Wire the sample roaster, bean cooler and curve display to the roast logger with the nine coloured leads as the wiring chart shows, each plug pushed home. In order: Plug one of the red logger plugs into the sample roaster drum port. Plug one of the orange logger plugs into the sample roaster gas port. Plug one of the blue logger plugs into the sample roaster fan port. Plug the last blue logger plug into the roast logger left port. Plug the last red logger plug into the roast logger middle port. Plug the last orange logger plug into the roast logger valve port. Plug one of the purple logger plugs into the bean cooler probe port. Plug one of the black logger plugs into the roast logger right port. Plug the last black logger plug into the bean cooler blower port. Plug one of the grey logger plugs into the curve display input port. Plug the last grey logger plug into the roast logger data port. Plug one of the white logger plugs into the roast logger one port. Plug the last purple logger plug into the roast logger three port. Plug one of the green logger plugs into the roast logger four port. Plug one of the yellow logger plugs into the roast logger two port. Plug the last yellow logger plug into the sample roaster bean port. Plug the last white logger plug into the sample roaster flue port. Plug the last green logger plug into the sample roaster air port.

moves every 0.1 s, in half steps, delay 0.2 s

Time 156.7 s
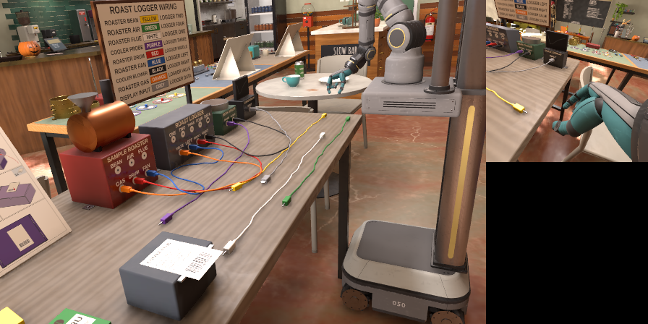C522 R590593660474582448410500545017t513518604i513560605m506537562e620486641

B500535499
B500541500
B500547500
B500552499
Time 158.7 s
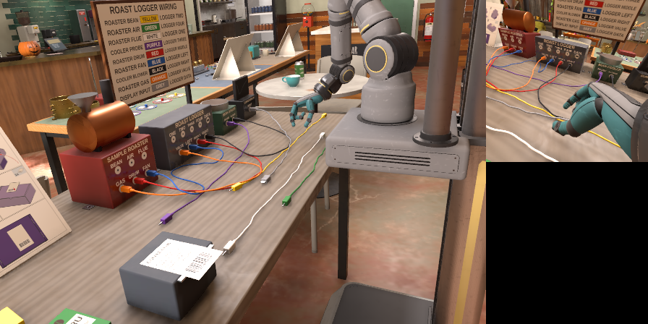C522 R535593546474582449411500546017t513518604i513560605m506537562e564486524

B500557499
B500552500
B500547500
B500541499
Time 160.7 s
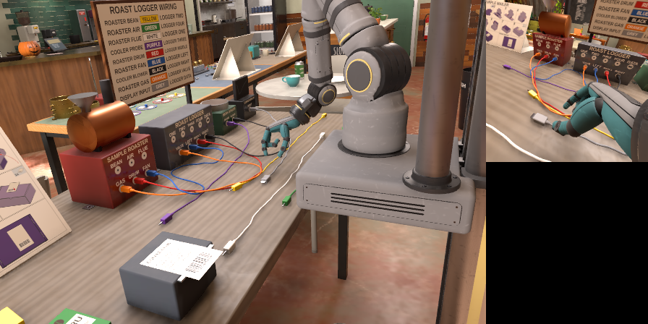C522 R512598499475582448410500544017t513518604i513560605m506537562e542489487

R482544471
R489538479
R491530486
R494518491
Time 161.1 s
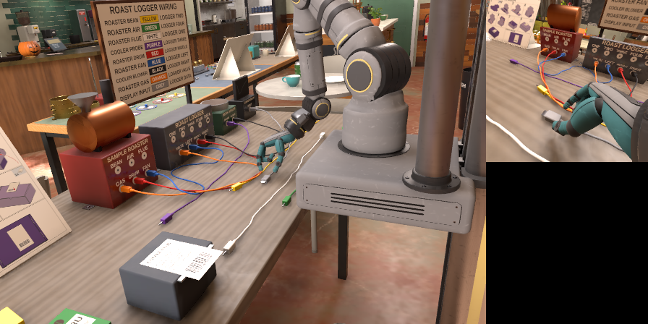C522 R508606493476582447409500541017t513518604i513560605m506537562e538495491

hold
hold
hold
R502502501t500503500i500497500
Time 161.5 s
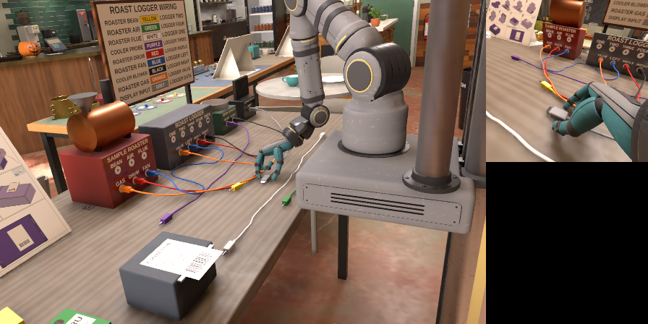C522 R507609491476582447409500541017t513518604i513560605m506537562e537496492

Rt500505500i500495500
Ri500495500
R499502502t500504500i500495500
Rt499504500i500495500
Ri500495500
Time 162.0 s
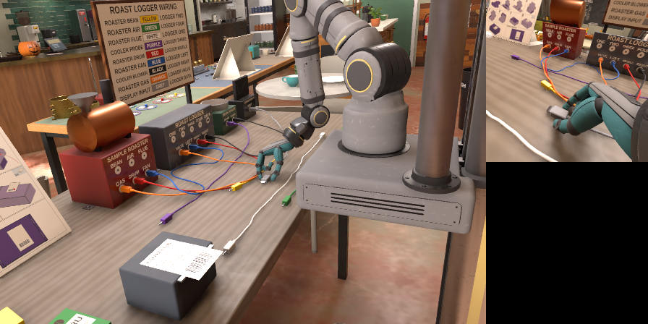C522 R507610491476582447409500541011t513522604i513556605m506537562e537497492

R500498500t499504500i500494500
R500494500t499501500i500498500
R500482500t500506499i501493498m500500499
R500464500t501510497i502490496m500500497
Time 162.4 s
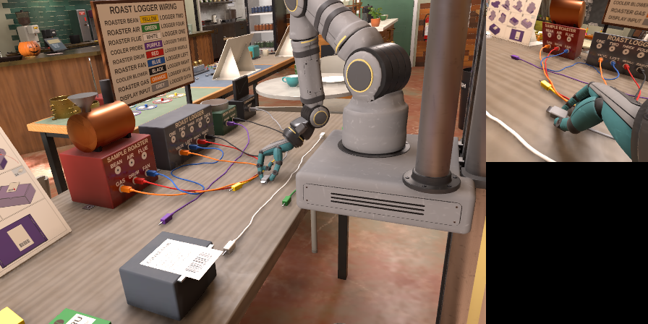C522 R507609491476582447409500541007t512524605i513552606m506537562e537497492

R499438502t501507498i501494498
R499420504502504501500m500500497
R495416516502514507500m500500497
R494426528505526514500i501494498
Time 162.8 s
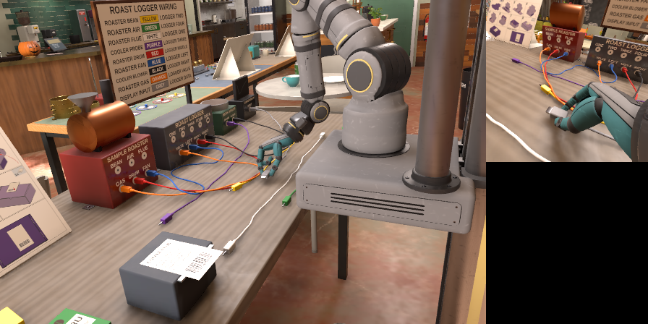C522 R507603491476582448409500541006t513525605i513551605m506537560e540489486

R490450540505534519500m500500497
R488472546507540520500
R486486547506542522500m500500498
R486492547506542522500t501506498
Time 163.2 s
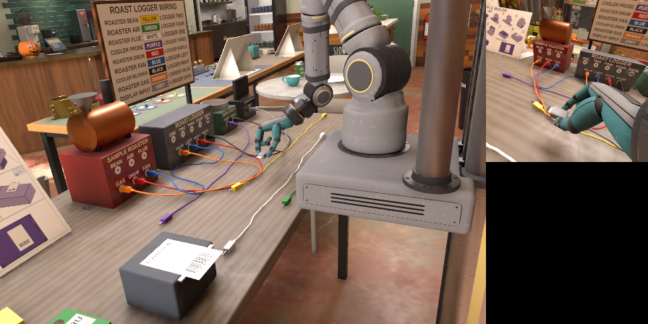C522 R506591496463581454416492554006t513525604i513551605m506537557e545483481

R488494549507542523500
R488496549509544522500
R485494549509544522500i500495499
R485494549507544520500t502507498i501493498m500501499
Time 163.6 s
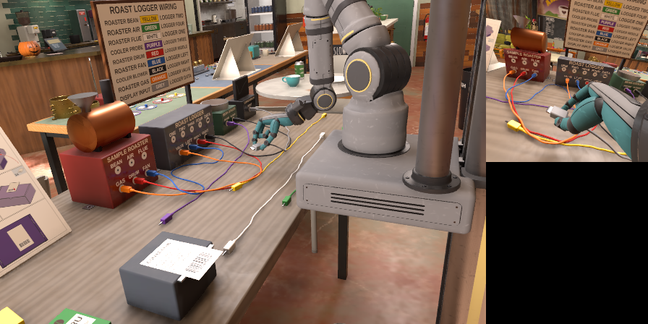C522 R503590505444576469433480572006t513525604i513551605m506537555e545486485

R485494549507544520500t501509498i501492498m500501498
R484494551507544520500t501510498i501490497
R481494554505546519500t501511497i502489496
R479492557502546517500t501512496i502488495
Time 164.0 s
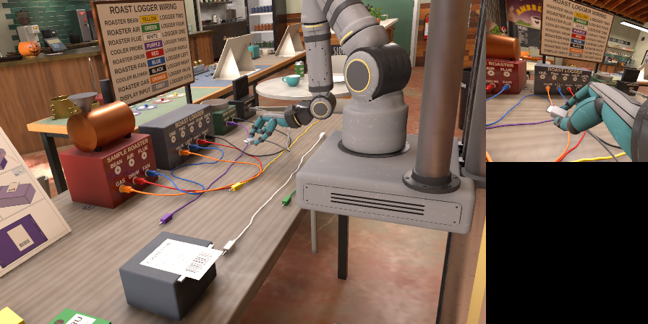C522 R500589514429570488456470585006t514525604i513551605m506538554e543489488

R477492563500548513500t501513496i502487495m500500499
R476490567497548510500
R474490571494548508500
R472488577491548506500
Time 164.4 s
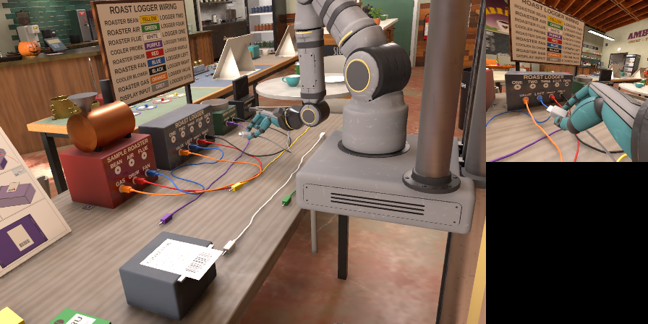C522 R496587524423563509483466592006t514526604i513551605m506538553e540491489

R470486582486546499500
R467484586481544495500
R466482587476540489500
R466482587471536485500
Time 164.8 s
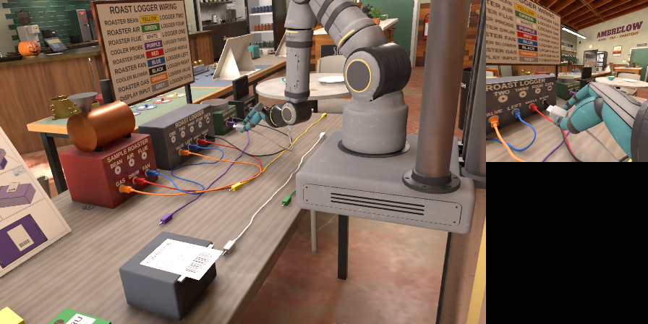C522 R492585538426562526509471595006t514526604i513551605m506538553e539490487

R467482588467534484500
R467482586467532484500
R468488578468528486500
R466494570473526487500
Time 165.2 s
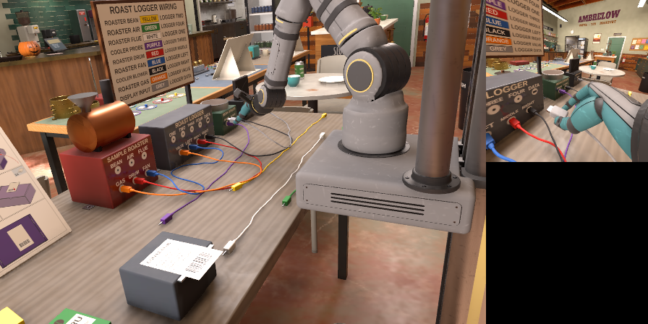C522 R487583553437572530528486595006t514526604i513551605m506538553e537488483

R460500562477520490500
R447514553485514493500
R442526543
R448532531496504499500
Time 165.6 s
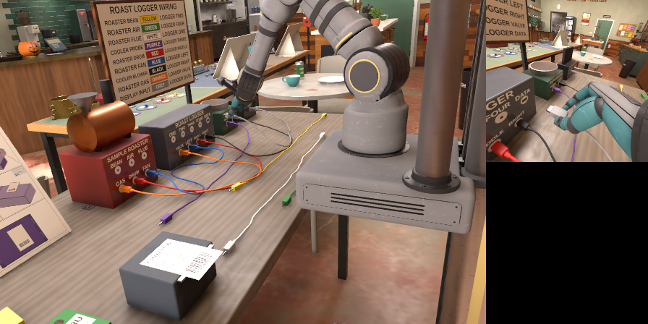C522 R482583565447581525541498591006t514526604i513551605m506538553e527494481

R464528520
R481516511
Rt500511497i502489497
Rt499507498i501493498
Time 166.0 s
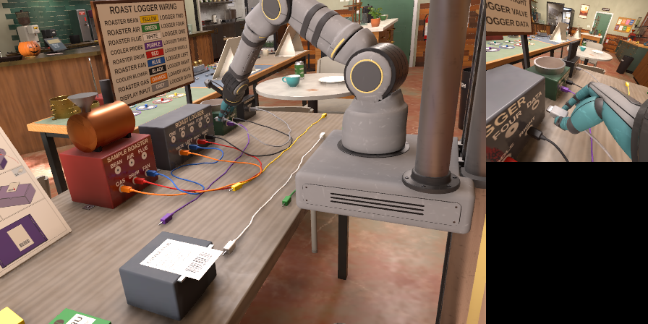C522 R473588570448582524543500590006t514526604i513551605m506538553e522501484

Rt499505499i501495499
Rm500500501
hold
R500500500m500500502
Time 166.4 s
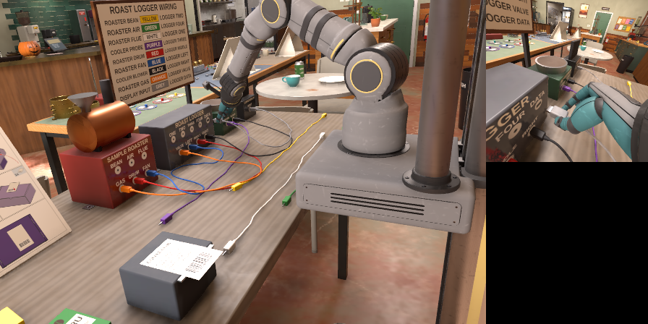C522 R473588570448582524543500590007t513525604i513552605m506538553e522502484

R499500502
R491500506502498497500
R481500511504498495500
R476500515502498494500
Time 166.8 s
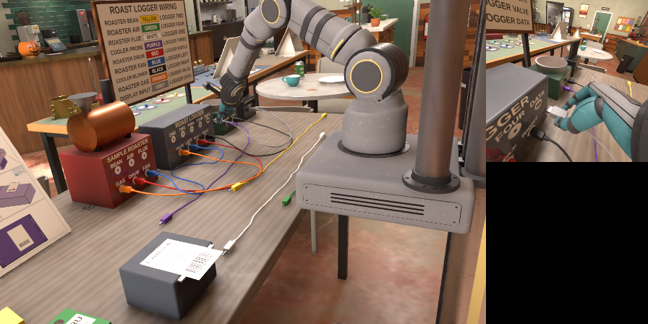C522 R472588570448582525543500590007t513525604i513552606m506538554e522502484

R475500513
R481498511
R488498506
R489498504
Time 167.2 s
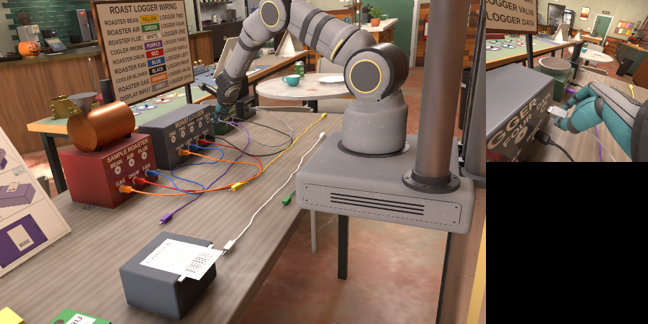C522 R469589572450583525542498591007t513525604i513552606m506538555e522505487

R489498501
hold
Rt503507498i501493498
Rt503506499m500500499
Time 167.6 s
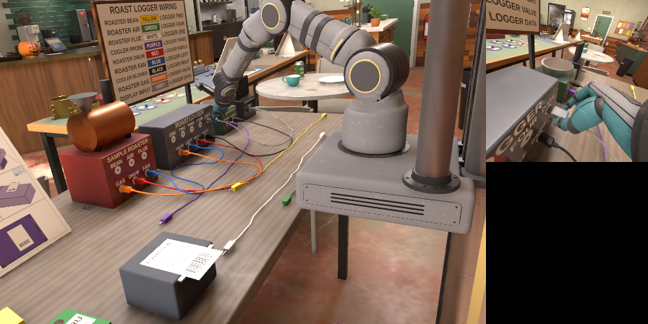C522 R467588573451583525542498591007t512525604i513552606m506538555e522506488

Rt504507498
Rt503508498i501491497
Rt503510497i501490497
Rt503511497i502489496
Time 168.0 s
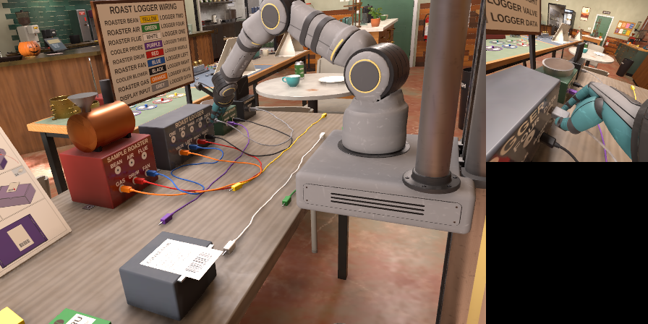C522 R467588573451583525542498591006t513525604i513551605m506538554e522506488

Rt503512496i502488496m500500499
R497500500t503518494i503482493
R493498500503506500500t504526489i505475488
R488498499503512500500
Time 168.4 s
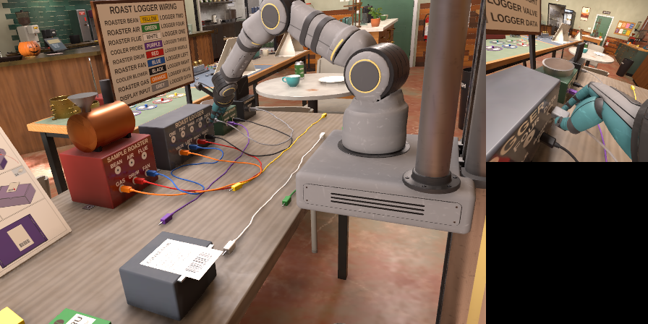C522 R467588573451583525542498591006t513526604i513551605m506538553e522506488

R484498498502516501500t504527488i505474487
R481500498500514500500
R480500497
R478500499
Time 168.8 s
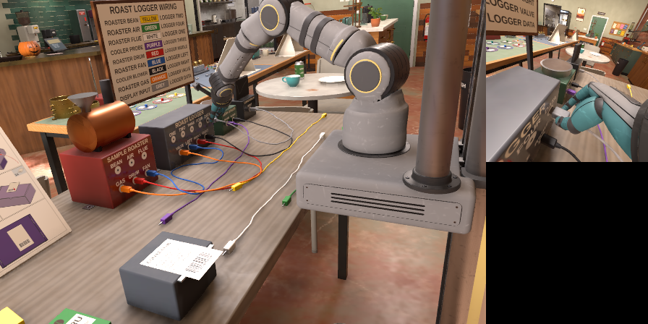C522 R466588573452583529548497588005t512527604i513551605m506538553e521507487

R478500499
R477502500
R475502503t507524489
R474502505
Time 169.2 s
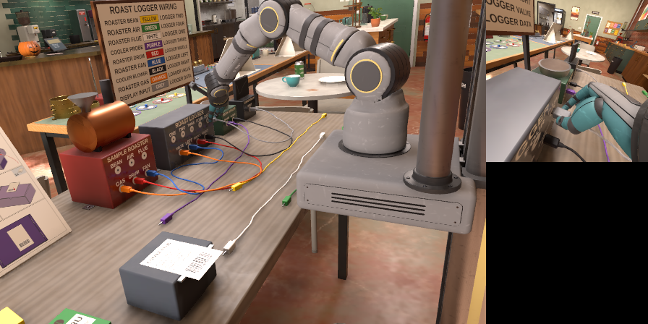C522 R465588572454583530551497586004t511528603i513552605m506538553e521508488

R474502508t505524490
hold
R477500500
R479500494
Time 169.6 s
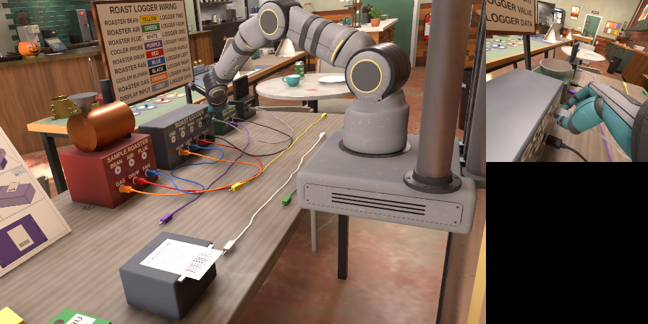C522 R464588574454584530551497586003t508529603i513553606m506538553e520510489

R484500495
R485500496
R487500497
hold
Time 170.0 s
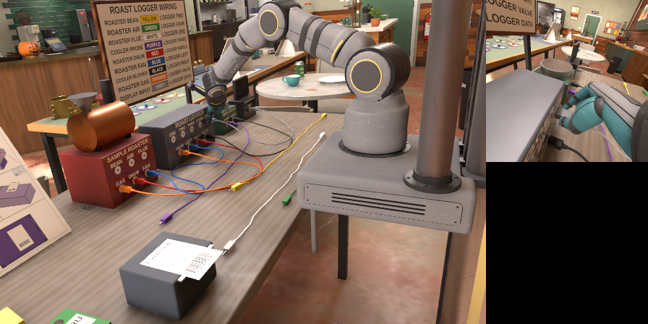C522 R464588573454583531551497586003t507530602i513554606m506538553e520509488

hold
R487500500t507519492i505474489
R489500501t503508498i502489497
R492500504t500499500i500501500
R494500505i500501500
R498502506t501498500i500501500
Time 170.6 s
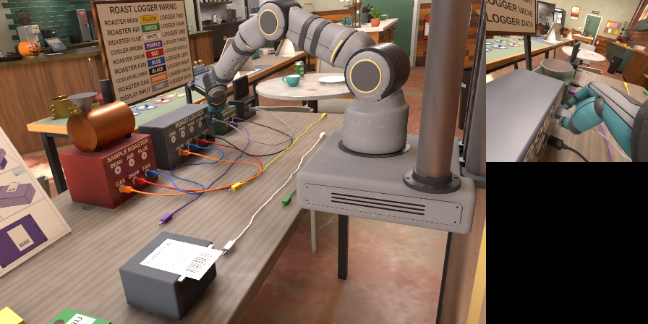C522 R464588573454583530551497586004t507529603i512555606m506538553e520509488

R505500504t500498500i500501500
R511488499t501495500i500504499
R518472493t503494501i500503499m500499504
R531450486t505493501i500501499m500498506
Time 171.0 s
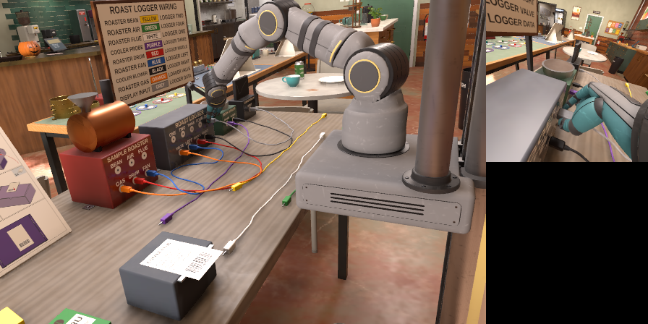C522 R464588574453583530550497587009t507526603i512557606m506538553e521509489

R545438481502496497500t504496501m499499507
R557450481507488488500t503498501m499500505
R566472483510478477500m499501504e515446461
R569494485513472473500m500500502e505462461
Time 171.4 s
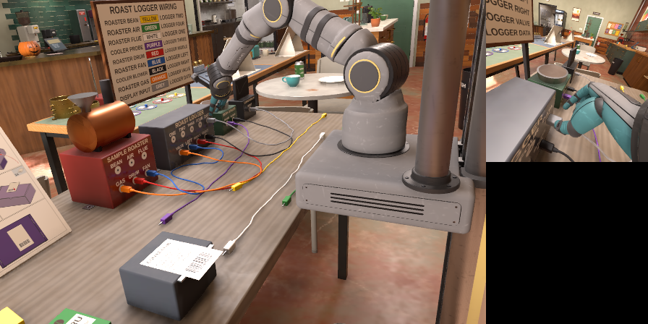C522 R470579571454583530548495588014t512520604i512559605m505536559e525499485

R570504488516468469500m500500502e501472466
R571510489517468468500
R572512492516468467500
R572514492514468468500
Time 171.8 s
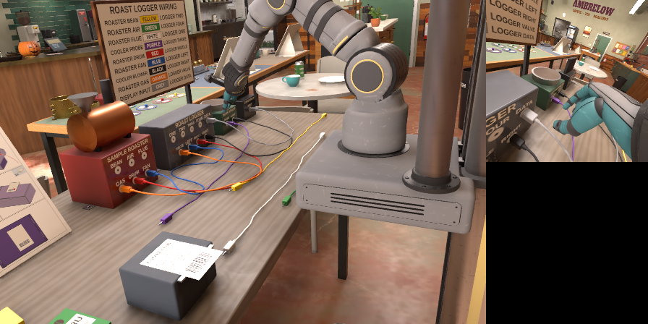C522 R482579569463588531530480593014t512520604i512559605m505536562e526494479

R572514492514466468500
R570514491514466468500
R569514490514466468500
R569514490513466467500
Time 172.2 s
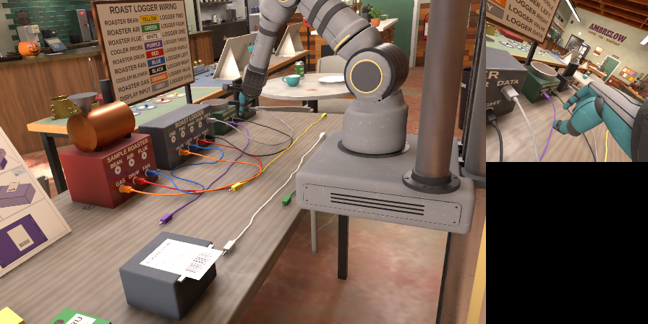C522 R496582568475591533504467594014t512520604i512559605m505536562e531490480

R569514490512464469500
R569514490510464467500
R570514491510466467500
R570514491510466467500
